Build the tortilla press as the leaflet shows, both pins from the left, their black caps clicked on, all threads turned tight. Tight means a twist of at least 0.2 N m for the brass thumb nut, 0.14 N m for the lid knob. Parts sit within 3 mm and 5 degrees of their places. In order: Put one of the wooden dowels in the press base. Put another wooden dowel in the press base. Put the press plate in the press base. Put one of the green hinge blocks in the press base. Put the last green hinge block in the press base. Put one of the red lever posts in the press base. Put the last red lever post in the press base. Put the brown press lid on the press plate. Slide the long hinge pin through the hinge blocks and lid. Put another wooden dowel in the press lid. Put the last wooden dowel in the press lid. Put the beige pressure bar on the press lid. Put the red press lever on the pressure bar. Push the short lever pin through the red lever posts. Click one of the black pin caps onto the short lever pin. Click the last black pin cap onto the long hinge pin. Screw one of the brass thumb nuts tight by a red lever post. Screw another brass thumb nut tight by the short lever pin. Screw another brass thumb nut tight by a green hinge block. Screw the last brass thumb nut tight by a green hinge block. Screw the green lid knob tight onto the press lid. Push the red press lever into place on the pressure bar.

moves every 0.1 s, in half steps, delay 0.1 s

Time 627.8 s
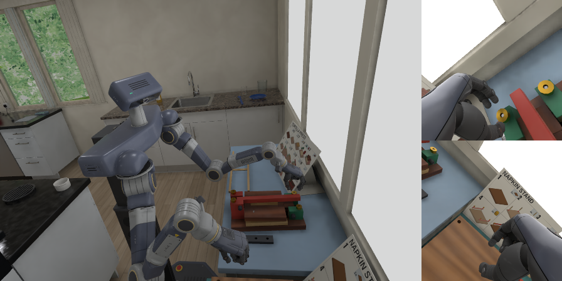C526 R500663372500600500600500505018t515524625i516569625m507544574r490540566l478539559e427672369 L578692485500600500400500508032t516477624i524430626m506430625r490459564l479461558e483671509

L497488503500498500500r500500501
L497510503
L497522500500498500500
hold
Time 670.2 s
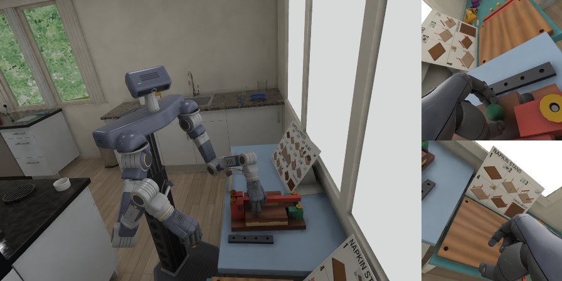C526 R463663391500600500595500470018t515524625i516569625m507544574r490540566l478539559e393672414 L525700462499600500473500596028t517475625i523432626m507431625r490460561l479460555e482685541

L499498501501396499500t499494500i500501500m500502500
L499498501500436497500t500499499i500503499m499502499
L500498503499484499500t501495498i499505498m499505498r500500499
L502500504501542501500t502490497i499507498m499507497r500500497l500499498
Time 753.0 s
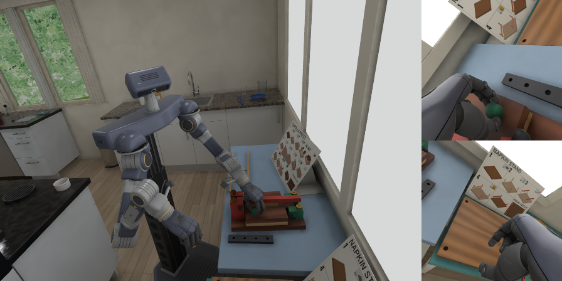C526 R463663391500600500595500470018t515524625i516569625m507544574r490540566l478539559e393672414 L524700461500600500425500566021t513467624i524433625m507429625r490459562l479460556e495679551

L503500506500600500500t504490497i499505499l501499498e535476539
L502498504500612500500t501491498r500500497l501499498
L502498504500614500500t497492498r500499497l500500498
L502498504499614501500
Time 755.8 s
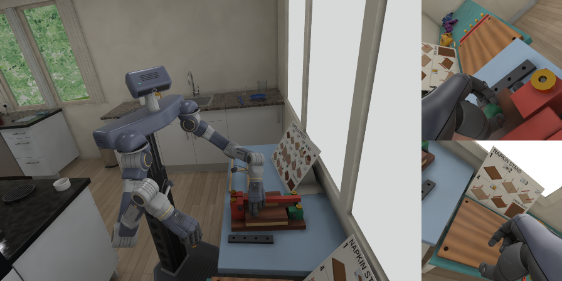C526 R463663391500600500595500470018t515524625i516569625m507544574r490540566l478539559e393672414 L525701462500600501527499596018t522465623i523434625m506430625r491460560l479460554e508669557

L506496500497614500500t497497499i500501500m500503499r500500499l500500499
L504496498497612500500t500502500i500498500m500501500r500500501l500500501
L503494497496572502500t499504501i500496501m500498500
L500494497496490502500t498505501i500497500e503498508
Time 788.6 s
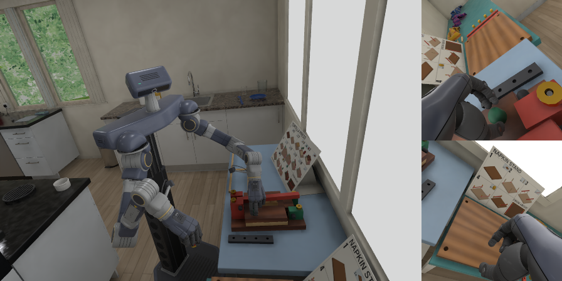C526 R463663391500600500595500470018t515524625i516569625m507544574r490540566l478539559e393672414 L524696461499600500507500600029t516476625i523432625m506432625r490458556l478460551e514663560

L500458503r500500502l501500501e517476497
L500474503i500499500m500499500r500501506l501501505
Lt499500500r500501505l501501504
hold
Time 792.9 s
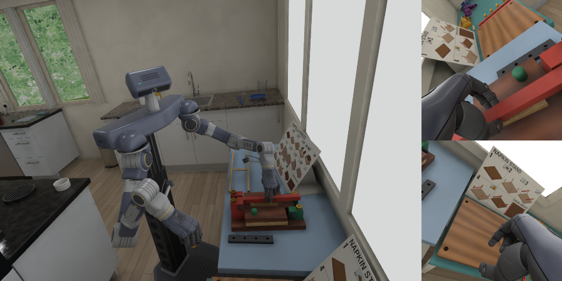C526 R463663391500600500595500470018t515524625i516569625m507544574r490540566l478539559e393672414 L544695475500600500501500600019t514472625i524438625m506438626r491459557l479459552e513661569

hold
L497496500r499499499l500499499
hold
hold
L499498499
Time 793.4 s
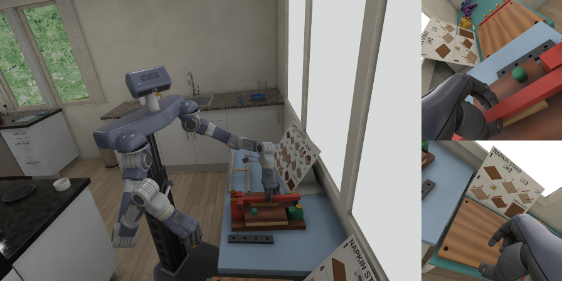C526 R463663391500600500595500470018t515524625i516569625m507544574r490540566l478539559e393672414 L544695475500600500501500600019t514472625i524438625m506438626r490458556l478458551e514661569

hold
L499498501
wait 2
Lt503487497i499504499m500507497r500499499
Lt501496499i500501499m500503499r500499500
Lt500501500i500499500m500499500r500501500
Lt500502500i500498500m500498500r500501500
Lt500503500i500497500m500497500
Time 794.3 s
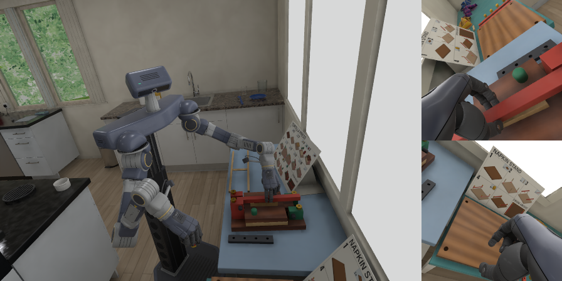C526 R463663391500600500595500470018t515524625i516569625m507544574r490540566l478539559e393672414 L544695475500600500501500600022t514474625i524437625m506437626r490458556l478458551e514661568

Lt500504500i500495500m500496500
Lt501506500i500492500m500492500r500501502l500502504
Lt501503499r500501506l500501503
Lr500501505l501502506
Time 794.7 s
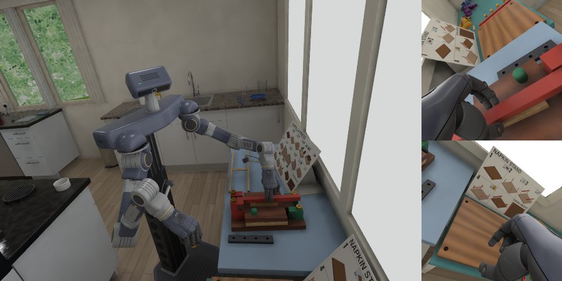C526 R463663391500600500595500470018t515524625i516569625m507544574r490540566l478539559e393672414 L544695475500600500500500600034t514479625i524431625m506430626r490459557l478459552e514661568

Lt500499500m500499499l500501503
L499496501r500500502l500500503
L499478501r500500502l500500502
L499460501r500500502
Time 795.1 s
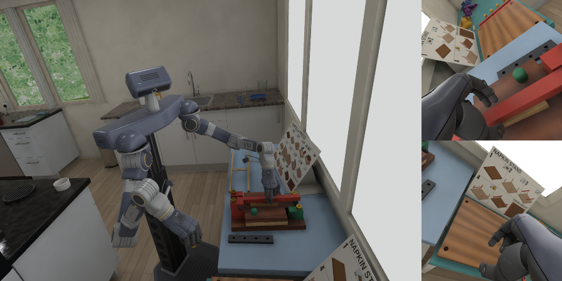C526 R463663391500600500595500470018t515524625i516569625m507544574r490540566l478539559e393672414 L544695475500600500500500600036t515479624i524428625m506428625r490460562l478460556e514661568

L499454501r500500502e517474500
L497458503r500500502l501500501
L497474503r500500502
hold
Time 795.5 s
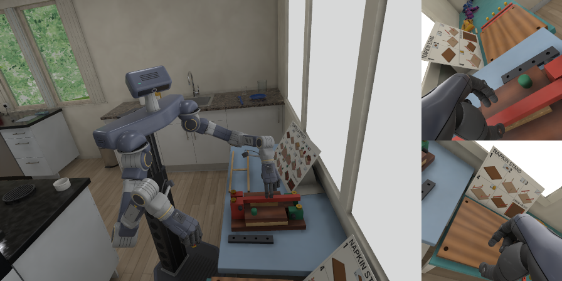C526 R463663391500600500595500470018t515524625i516569625m507544574r490540566l478539559e393672414 L544685475500600500500500600035t515478625i524428625m506428625r490460565l479460558e517657568

L499498501l500501501
hold
L499496501500498500500t500504500i500496500m500496500
L504480504503494497500t500507500i500493500m500493500
L512464508506490494500i500493500
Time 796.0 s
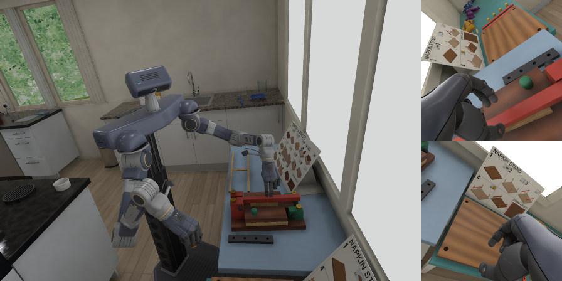C526 R463663391500600500595500470018t515524625i516569625m507544574r490540566l478539559e393672414 L544685475500600500500500600037t515479625i524427625m506427625r490460566l479461560e517656568

L530470515511476486500i500496500
L547484523516460480500
L557492527519454477500
L559494525519454474500
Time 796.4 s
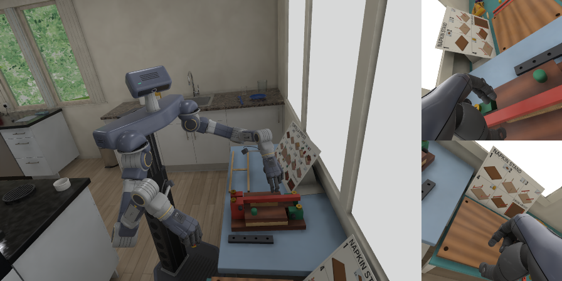C526 R463663391500600500595500470018t515524625i516569625m507544574r490540566l478539559e393672414 L551679478509599509481493598049t515485625i524421625m506421625r490460566l479461560e520651568

L559498525521454473500e519466483
L559502525522454474500
L559506525521454475500
L559512525519452474500
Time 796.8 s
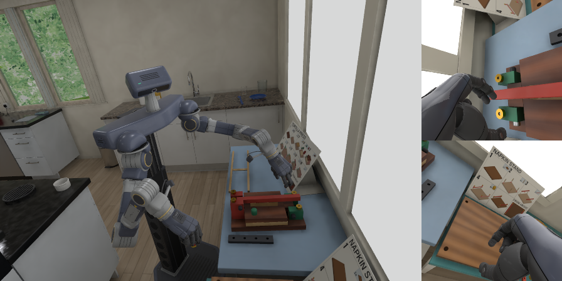C526 R463663391500600500595500470018t515524625i516569625m507544574r490540566l478539559e393672414 L566679485521592532443485581049t515485625i524421625m506421625r490460566l479461560e524644563

L559518525519452474500
L559522525521454475500
L560526524521454475500
L561530525521454475500
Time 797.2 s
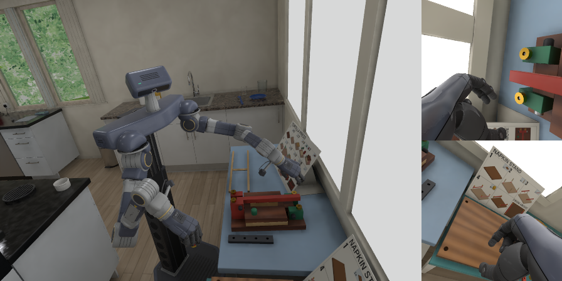C526 R463663391500600500595500470018t515524625i516569625m507544574r490540566l478539559e393672414 L578682490523583550419488557049t515485625i524421625m506421625r490460566l479461560e525642555

L560534527521456475500
L554534527519460477500
L535534530512474484500
L514532535505488491500
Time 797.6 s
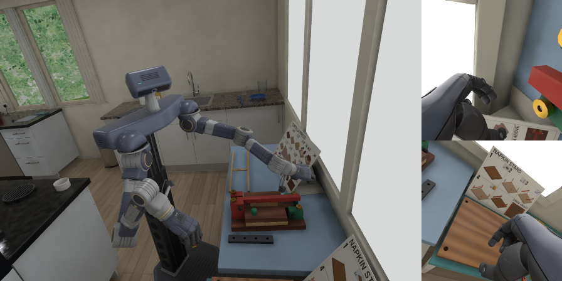C526 R463663391500600500595500470018t515524625i516569625m507544574r490540566l478539559e393672414 L592689496516569570403499523049t515485625i524421625m506421625r490460566l479461560e523642536

L501526542e502510524
L495516545
L497508547
L494502544
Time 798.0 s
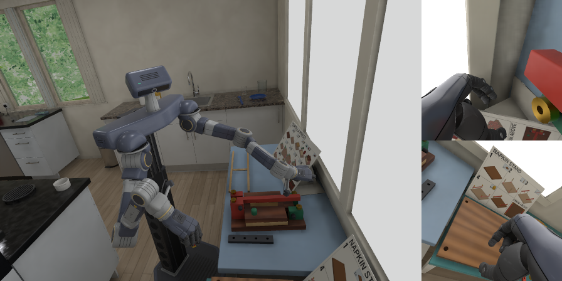C526 R463663391500600500595500470018t515524625i516569625m507544574r490540566l478539559e393672414 L593693503516568571402501521049t515485625i524421625m506421625r490460566l479461560e523643542

L484500529
L472500512
L465498502
L465498499
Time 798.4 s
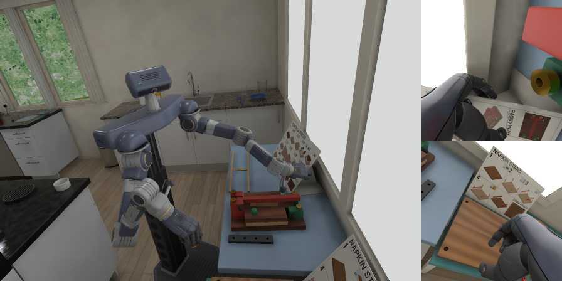C526 R463663391500600500595500470018t515524625i516569625m507544574r490540566l478539559e393672414 L590694509516568571402501521049t515485625i524421625m506421625r490460566l479461560e523645550

L463498498
L463498498
L463500498
L463500498m500501500e500502503
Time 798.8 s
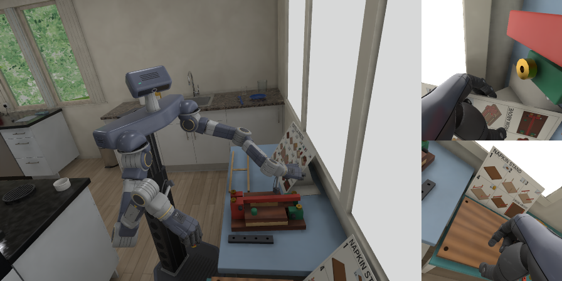C526 R463663391500600500595500470018t515524625i516569625m507544574r490540566l478539559e393672414 L582694509516568571402501521050t515485625i524421625m506420625r490460566l479461560e523647552

L463498498
L467498497
L476500494
L488498489
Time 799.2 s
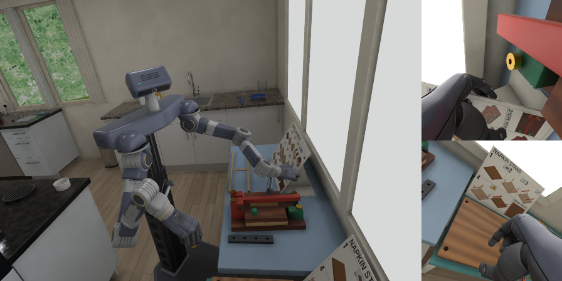C526 R463663391500600500595500470018t515524625i516569625m507544574r490540566l478539559e393672414 L575694508516568571402501521050t515485625i524421625m506420625r490460566l479461560e522649553

L499492475
L509488462
L509482459
L505480463
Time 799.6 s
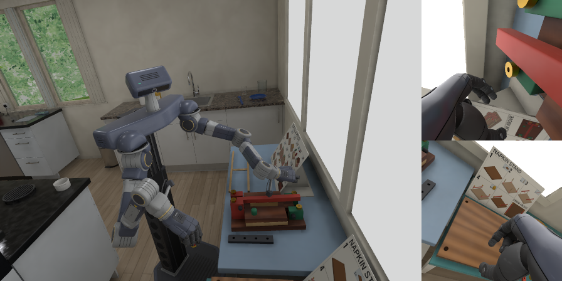C526 R463663391500600500595500470018t515524625i516569625m507544574r490540566l478539559e393672414 L575692501516568571402501521050t515486625i524421625m506421625r490460566l479461560e522647545

L501486479
L500494494
hold
hold
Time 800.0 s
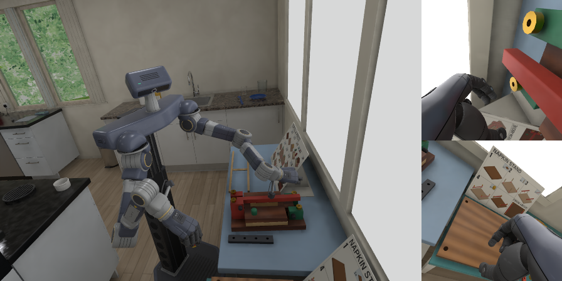C526 R463663391500600500595500470018t515524625i516569625m507544574r490540566l478539559e393672414 L575690497516568571402501521050t515486625i524421625m506421625r490460566l479461560e522646542

hold
hold
R497498500 L500476503
Re491492495 L499450504
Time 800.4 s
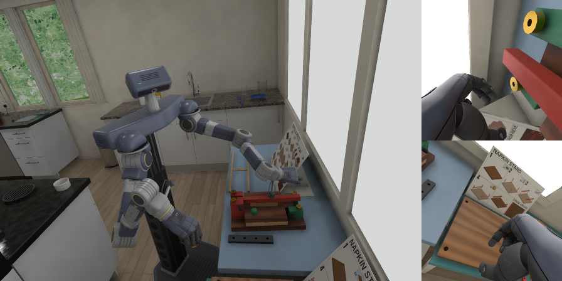C526 R463663391500600500595500470018t515524625i516569625m507544574r490540566l478539559e393672414 L575688497516568571402501521050t515486625i524421625m506421625r490460566l479461560e523645542

R496498502 L497422503
L499406504e517454502
L502398510496502502500e519448512
L505402521492504506500e516454526
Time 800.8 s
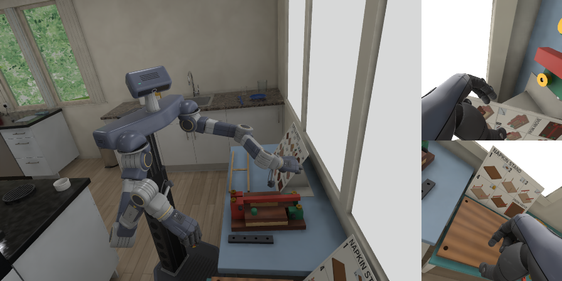C526 R462663391500600500595500470018t515524625i516569625m507544574r490540566l478539559e392671413 L575672497516569571402501521050t515486625i524421625m506421625r490460566l479461560e525639543

L514424544483508509500e513470559
L521448562475514512500
L523472569472516512500
L519488567473514511500
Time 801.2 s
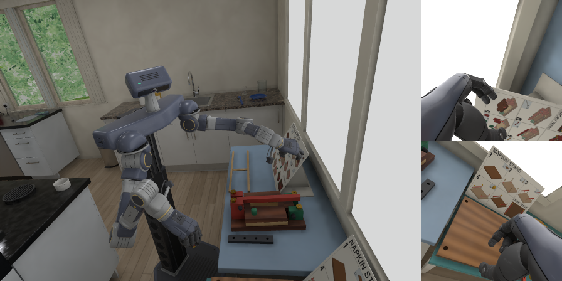C526 R462663391500600500595500470018t515524625i516569625m507544574r490540566l478539559e392671413 L579658506516579559404498529050t515486625i524421625m506421625r490460566l479461560e528632556

L510498568475514512500
L499500571472516515500
L478502573471516513500
L457504575472516512500e447544590
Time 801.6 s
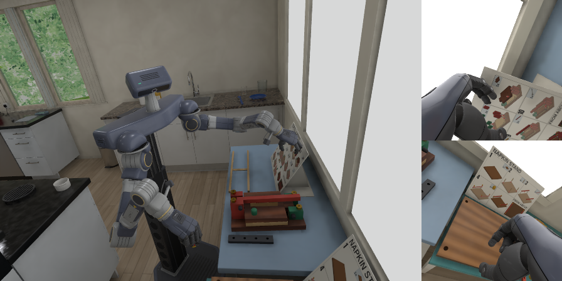C526 R463663391500600500595500470018t515524625i516569625m507544574r490540566l478539559e392671413 L579658522513592537409496542050t515486625i524421625m506421625r490460566l479461560e521641581

L435506574473514511500e437546586
L422506570476512510500
L417508567478512512500
L417510564478514512500
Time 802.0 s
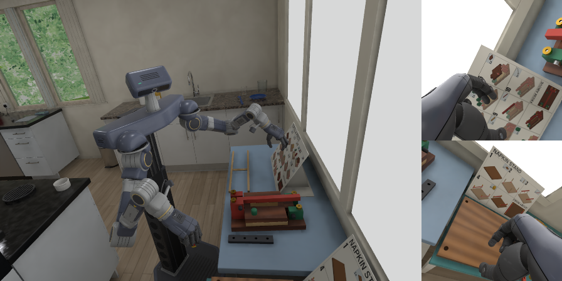C526 R462663391500600500595500470018t515524625i516569625m507544574r490540566l478539559e392671413 L566660535509598520414498551050t515486625i524421625m506421625r490460566l479461560e510649594

L418512563478512512500
L422510561480512512500e414546532
L438508548486510509500e433532521
L456506532490506507500e454522511
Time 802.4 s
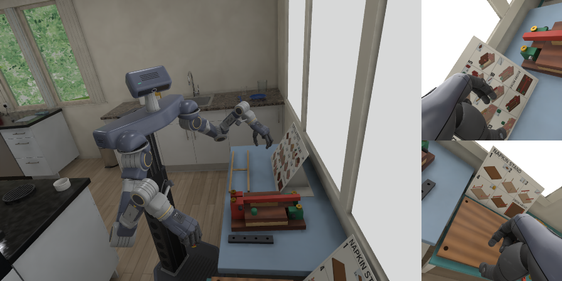C526 R463663391500600500595500470018t515524625i516569625m507544574r490540566l478539559e392671413 L549662548503600504419500559050t515486625i524421625m506421625r490460566l479461560e491661604

L476504516494502506500
hold
hold
L499500501
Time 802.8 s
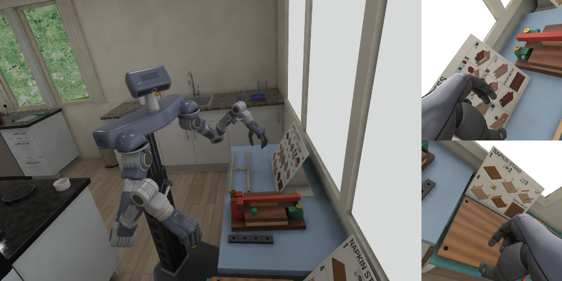C526 R463663391500600500595500470018t515524625i516569625m507544574r490540566l478539559e392671413 L545662551501600500420500560050t515486625i524421625m506421625r490460566l479461560e484665605

hold
hold
hold
L499500501
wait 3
L496500502
hold
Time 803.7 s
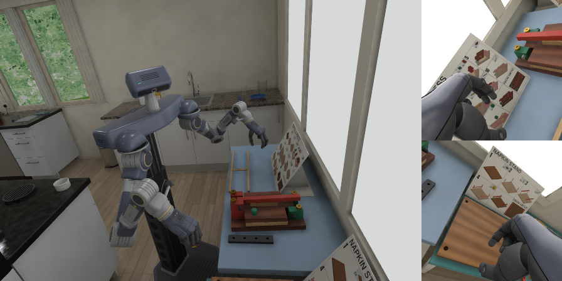C526 R463663391500600500595500470018t515524625i516569625m507544574r490540566l478539559e392671413 L545663551500600500420500560050t515486625i524421625m506421625r490460566l479461560e484665605

hold
hold
hold
hold
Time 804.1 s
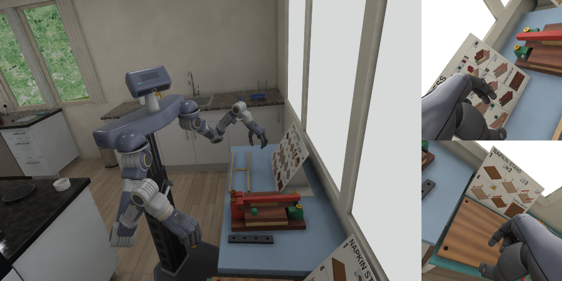C526 R463663391500600500595500470018t515524625i516569625m507544574r490540566l478539559e392671413 L545663551500600500420500560050t515486625i524421625m506421625r490460566l479461560e484665605

hold
hold
hold
hold
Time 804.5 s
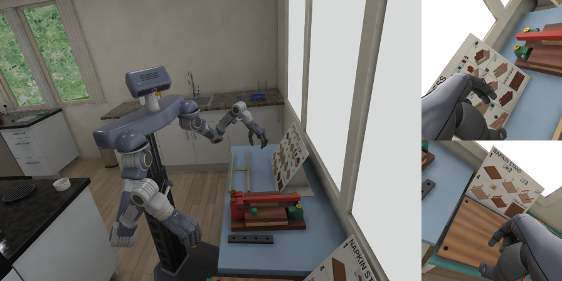C526 R463663391500600500595500470018t515524625i516569625m507544574r490540566l478539559e392671413 L545663551500600500420500560050t515486625i524421625m506421625r490460566l479461560e484665605

done
